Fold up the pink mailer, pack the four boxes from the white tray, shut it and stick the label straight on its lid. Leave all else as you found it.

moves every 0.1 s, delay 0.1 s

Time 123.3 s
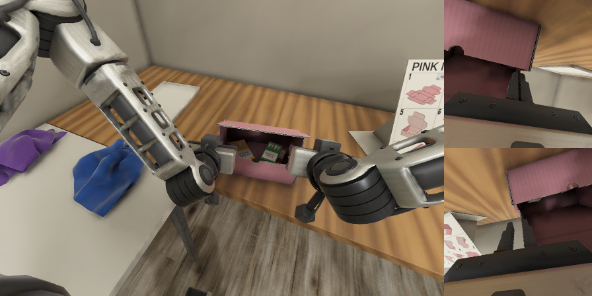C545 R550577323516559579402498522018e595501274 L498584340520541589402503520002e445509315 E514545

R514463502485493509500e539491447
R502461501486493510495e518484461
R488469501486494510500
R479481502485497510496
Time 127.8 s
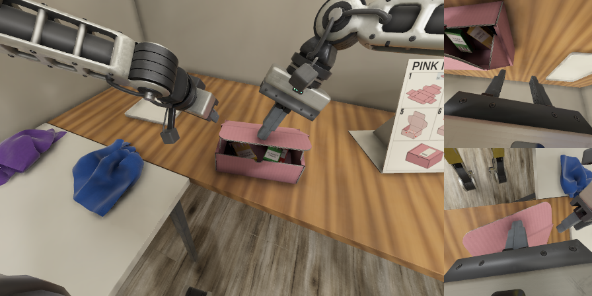C545 R520565323459591490411463528000e594509277 L490569350527577557413495548051e409501301 E514545

L538490506489510490500e514507511
L541490505489509488513
L541492504489509488500
L539497504489510489509
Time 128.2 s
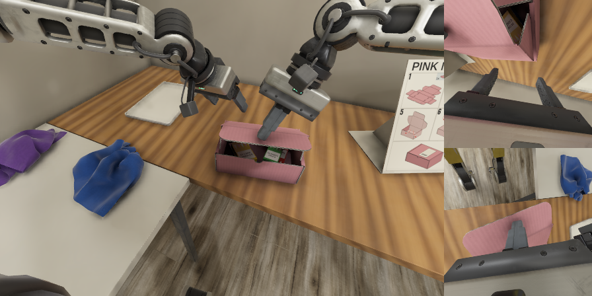C545 R520565323459591490411463528000e594509278 L507564353546580539421516559080e415504306 E514545

L534507505489512491500
L530515505489513494509
L528520504489514495500
L527522504489514495508
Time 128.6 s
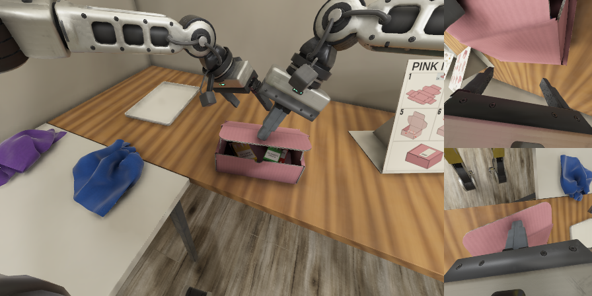C545 R520565323459591490411463528000e594509278 L521567355560579516435535567098e423513313 E514545

L526523505489514495500
L525523505489514495504
L520523501491511496500
L513523498495507497500
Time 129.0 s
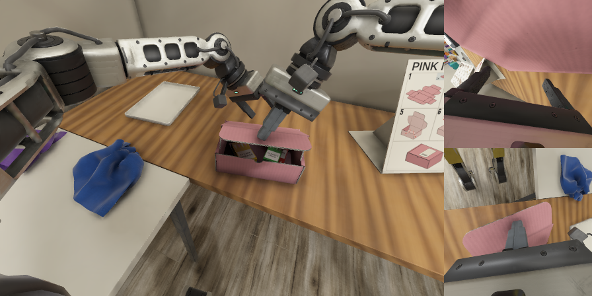C545 R520565323459591490411463528000e594509278 L531576357566575493451550571110e437528318 E514545

L505517496498503498500
L500511496
hold
hold
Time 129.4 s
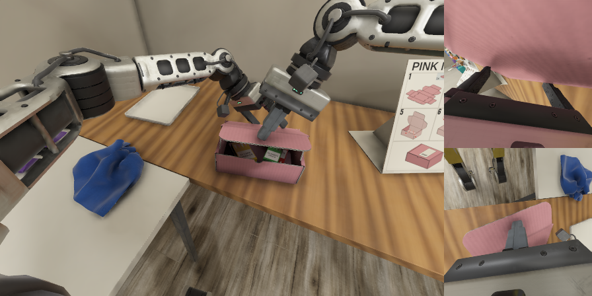C545 R520565323459591490411463528000e594509278 L534583355567572485457555572110e442535318 E514545

hold
L500501499
hold
R502497502498499500500
R504493503495498501500
R504491501492498502500
